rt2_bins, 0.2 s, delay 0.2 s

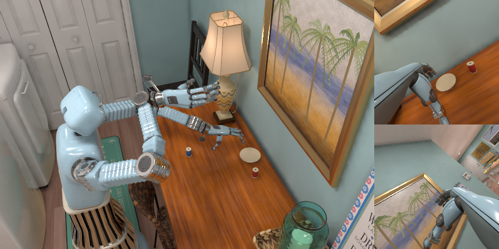R 574 -157 672, 89 46 2, 44 -86 26, 108, tips 16 23 126, 25 155 127, 7 155 127, -11 156 122, -28 156 103. L 766 35 101, 5 -14 -99, -100 5 -6, 108, tips 16 -9 119, 25 -170 118, 7 -170 118, -11 -171 113, -28 -167 90. Camera 219 -1213 1431, 19 73 -65, 95 -30 -5

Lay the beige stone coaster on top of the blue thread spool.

0 128 129 128 128 128 128 0 128 128 128 128 128 128 128 128 128 128 128 128 128 128 128 129 128 115 137 131 120 1 128 128 128 128 128 128 128 128 128 128 128 128 128 128 128
